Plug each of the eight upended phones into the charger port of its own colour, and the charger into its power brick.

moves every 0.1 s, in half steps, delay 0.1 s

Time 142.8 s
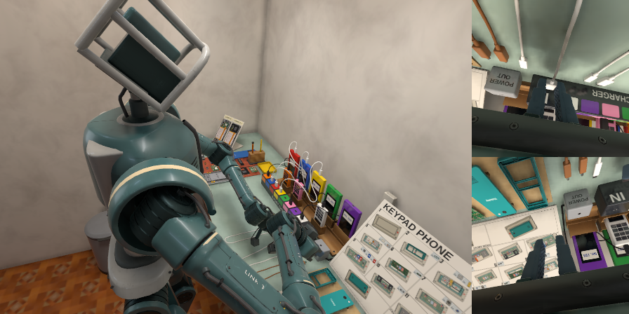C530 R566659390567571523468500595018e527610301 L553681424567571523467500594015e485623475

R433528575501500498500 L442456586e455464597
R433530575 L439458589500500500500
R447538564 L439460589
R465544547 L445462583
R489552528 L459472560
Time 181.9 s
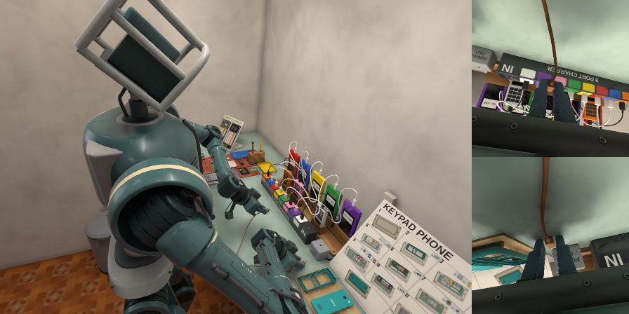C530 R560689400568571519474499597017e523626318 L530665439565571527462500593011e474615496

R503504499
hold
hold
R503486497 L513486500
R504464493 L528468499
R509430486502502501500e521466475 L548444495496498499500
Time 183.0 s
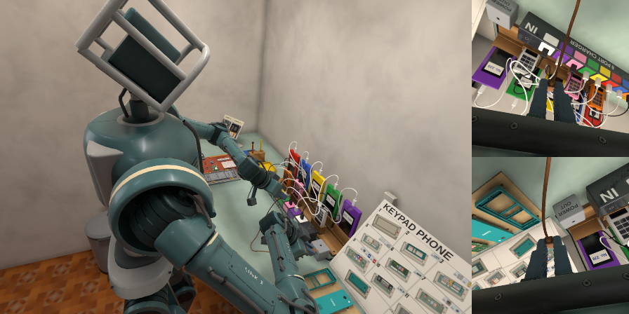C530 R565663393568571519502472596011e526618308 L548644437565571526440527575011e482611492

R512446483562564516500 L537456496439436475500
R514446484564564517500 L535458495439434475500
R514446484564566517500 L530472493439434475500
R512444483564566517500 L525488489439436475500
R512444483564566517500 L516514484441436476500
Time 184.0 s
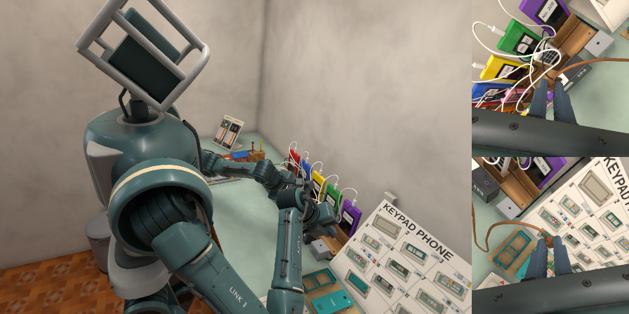C530 R572635386567571521572443461011e517629309 L558647429566571523465557425011e473637467

R516514535563566519500 L504552476438436477500
R517526544561564518500 L503552478440436478500e461536441
R520530547556560516500 L506548481443440481500
R528530543550552515500 L515544486449450483500
R537528534533534509500 L531536496466466489500
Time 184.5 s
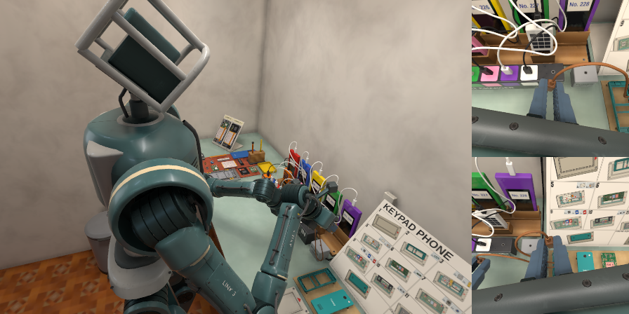C530 R577640396567571522543488410011e510639325 L560660424567571522520512403011e465645453

R544524525518516504500 L542528508483482494500
R540516518 L539518511
R526508511e513490506 L525510508499500497500
R511502504500500500500e508494501 L511502504
Re504498499 L504502501500500500500
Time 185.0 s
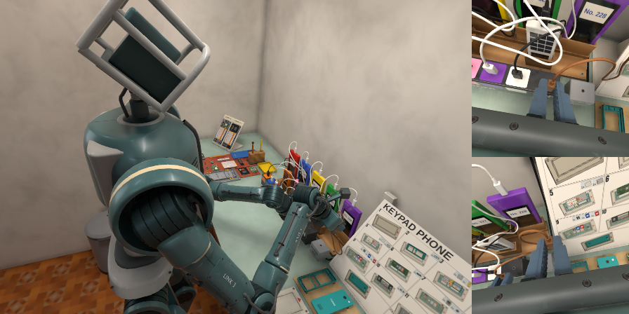C530 R586645401567571523532500405011e510640334 L569666426568570522532499405011e467645448

hold
R500500500
hold
L500500500
L503510503499498502500
L509520505499496504500
L515516507
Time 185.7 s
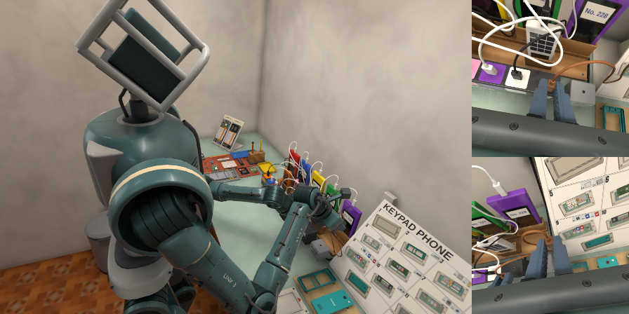C530 R586645401567571523532500405011e511640333 L569667426566571522533499406011e468644447

L519508506
L513508504
L503512503499500502500
L497516501
L495524503499500504500
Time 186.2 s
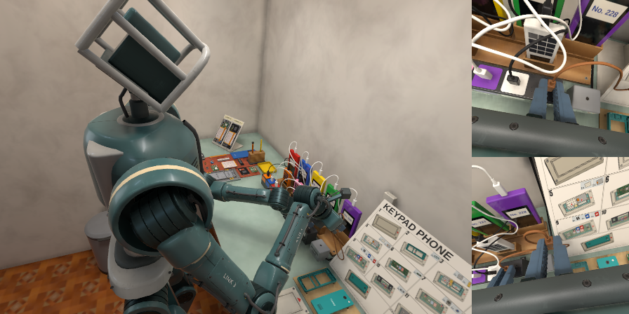C530 R586645401567571523532500405011e510640333 L573670427565572523534499406011e469643447

L493530502499500508500
L491536503499498510500
L489540503498498512500
L488540504
L493522502500500506500
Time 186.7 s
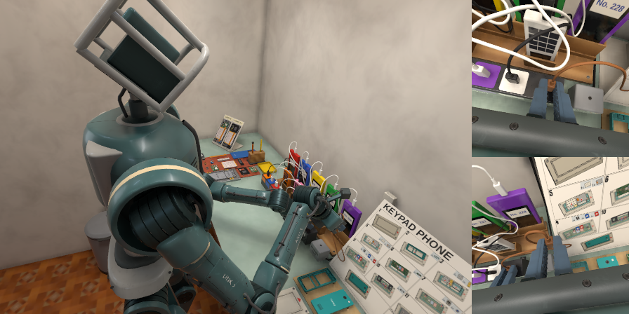C530 R586645401567571523532500405011e510640333 L573672427565572522534499406011e469643447

L498506499502500501500
L498504499
L500502500499500502500
hold
hold
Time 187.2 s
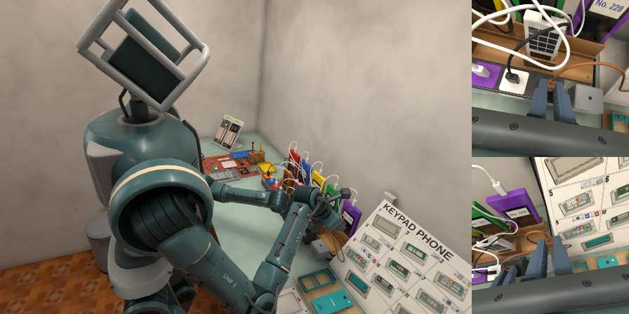C530 R586645401567571523532500405011e511640333 L572672427566572523534499406011e469644447

L498502499500500500515
hold
hold
hold
L500498500
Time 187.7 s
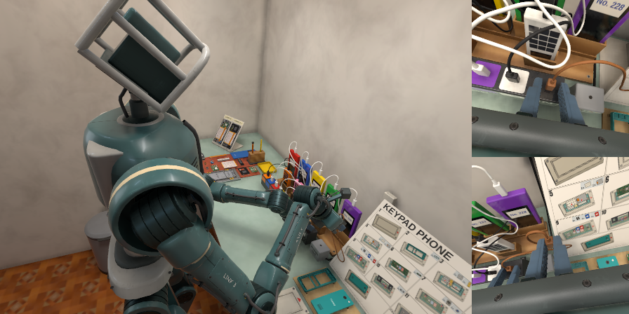C530 R586645401567571523532500405011e511640333 L572672427566572523534499406026e468644447

L492488497
L483474494e496502507
L470460490
R497502501 L461448491
R488512504 L451434503
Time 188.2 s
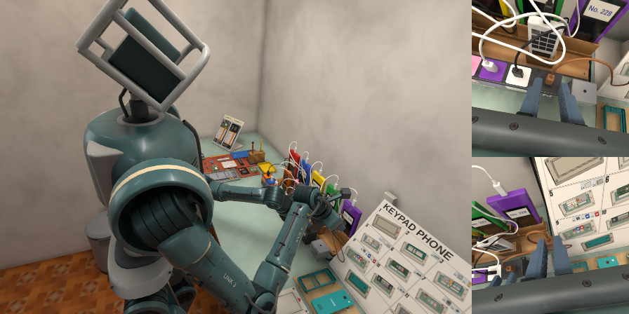C530 R586645401567571523532500405011e510640333 L567665426566572522534499406026e467644448

R472524508 L444424517
R449546513 L439418532
R431566517 L439416539
R434570520 L449430533e496500524
R453564522 L462450525e500498519
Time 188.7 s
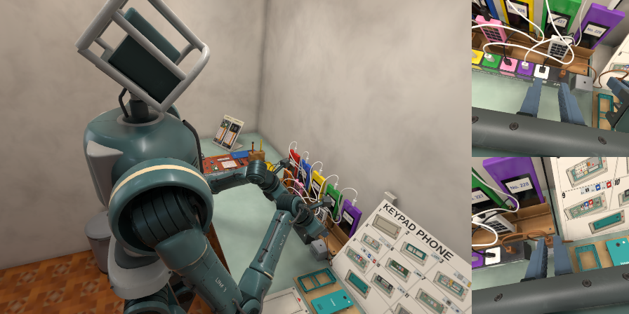C530 R572658405567571523532500405011e499646332 L550643433566572522533498406026e461647453

R489552521 L482474515
R521536520 L496492505
R530520512
R523510508
R511502504
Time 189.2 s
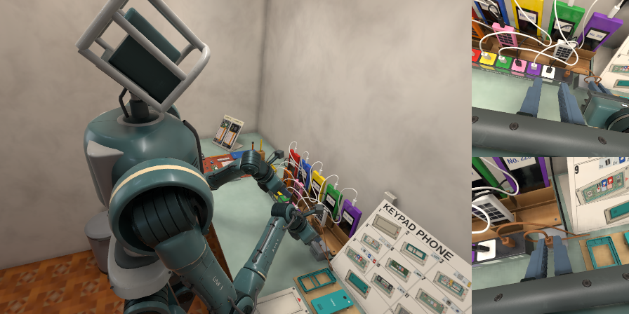C530 R574667409567571522532500405011e498647334 L548640435566572522534499406026e461647454

R504500501
hold
hold
R504510499
R508520501
R512518502503500499500
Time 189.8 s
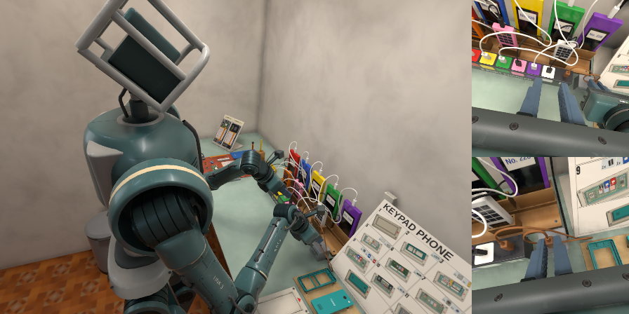C530 R576670410567571523532500405011e499647335 L548640435566572523534499406026e461647454

R516514503
R513510504
R509506503
R506506502
R502510501499500502500
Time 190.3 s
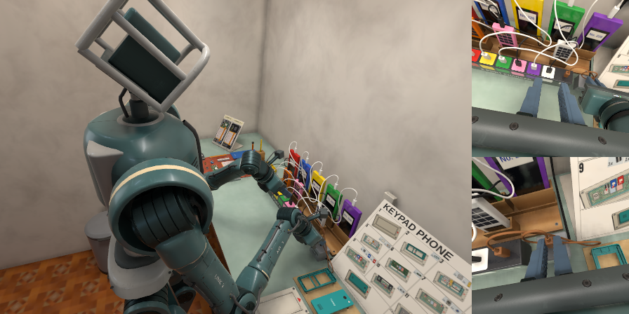C530 R579672411567570523532501405011e500646336 L548640435566572523534499406026e461647454

R499516497499500504500
R497524497499500504500
R497528497496500505500
R496532494496500507500
R494536494495500509500
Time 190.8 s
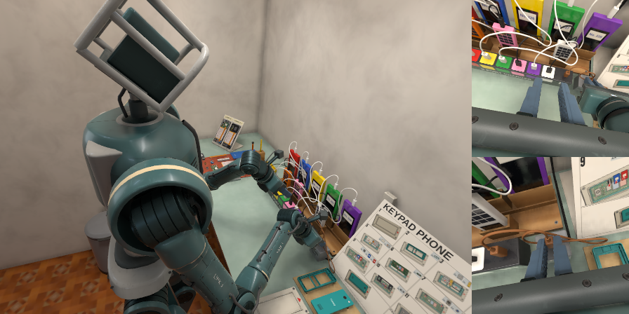C530 R579674411567571523532501405011e500646337 L547639435566572523534499406026e461646454

R494536494
R497522497498500506500
R500506500500500500500
R502504501
R502502501
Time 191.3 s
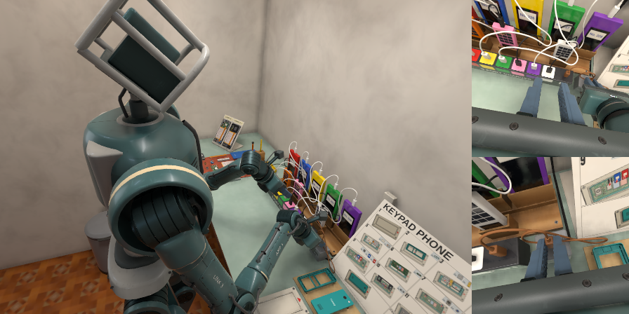C530 R579675411567570524532501405011e499647336 L548640435566572523534499406026e461647454

hold
hold
R502502501500500500515
hold
hold
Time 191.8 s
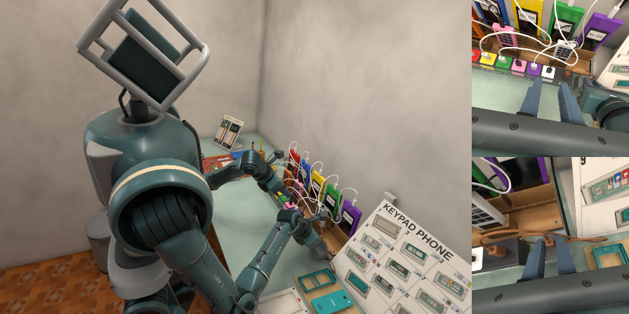C530 R579675411567571523532501405021e499646337 L548640435566572523534499406026e461647454

hold
R496496499e503498492 L497500509
R491488497 L494502525
R482476492 L487506552
R468462489 L480508586
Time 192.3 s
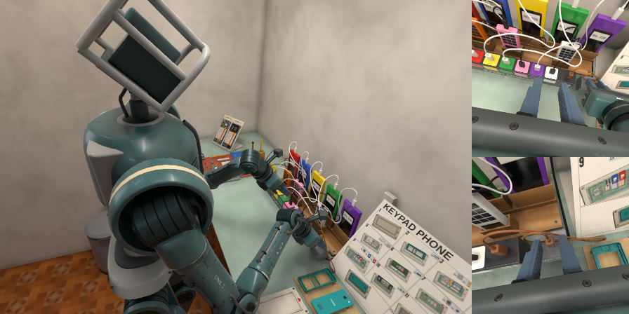C530 R578673410567571523532501405026e500646336 L547640439566572522534499406026e460647456

R461446483 L474510609
R463432473 L471510619
R468428458 L470510621502502501500
R477426442 L470510621503502499500
R494438422e506488443 L471510619
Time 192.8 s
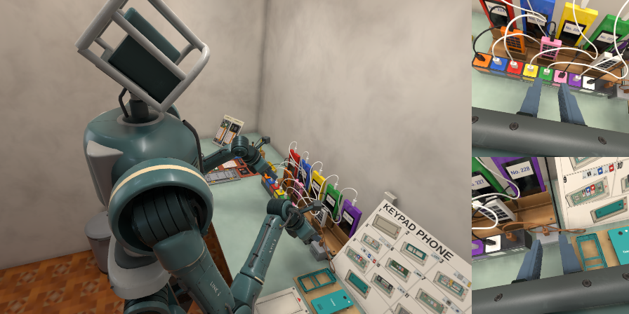C530 R568656402567571524532501405026e497647330 L539643469566572522532499405026e446647473

R513460405e506484426 L473510613503500499500
R527476393e500478418 L479508594
R535484389e495474414 L484506566
R536486392498502499500e491468415 L492502537500500500500
R533488395e489466420
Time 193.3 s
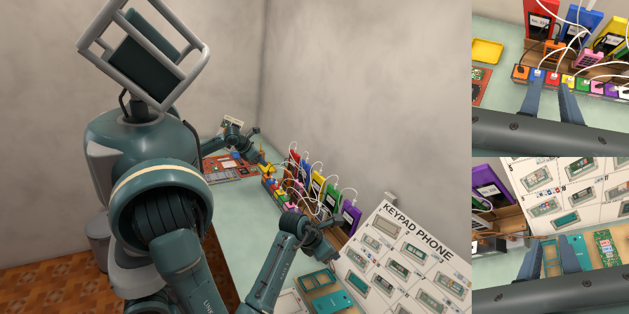C530 R574647375567571523532501405026e497642309 L533645494567571523532500405026e431642486

R527490412e488470435 L499500502
R520492439e491478457
R511496466e495486477
R504500487e496496492
hold
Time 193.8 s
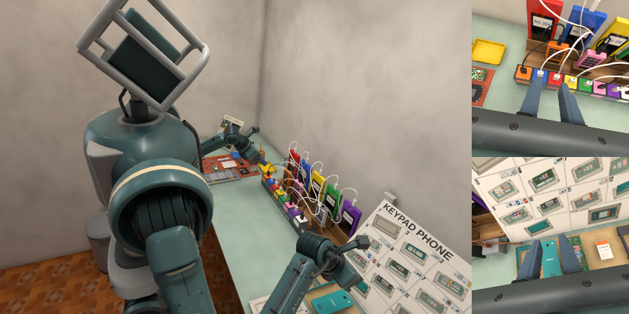C530 R579645357567571523531500405026e494635294 L533645495567571523532500405026e430641487

hold
L512496489500500500496
L528490478
L553482463
L572478448
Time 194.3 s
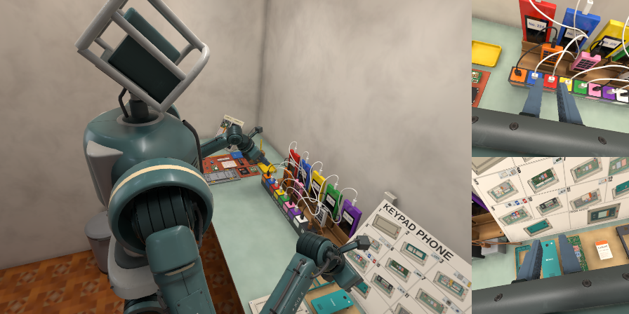C530 R579645357567571522531500405026e494635294 L538643492567571523532500405022e434641486

L582472437
L585470434
L587470434
L587472436
L582476445
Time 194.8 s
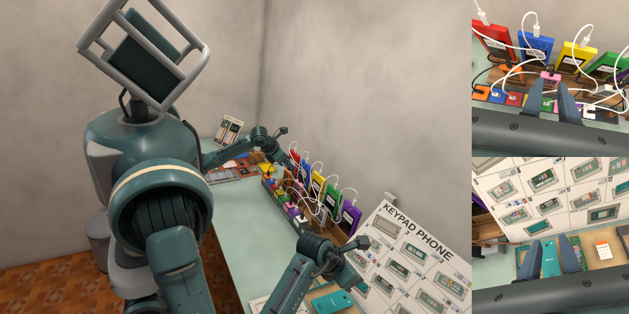C530 R579645357567571522531500405026e494635294 L561636474567571523532500405022e461640477

L577484458
L567498482
L556510502
L539512509
L522510509
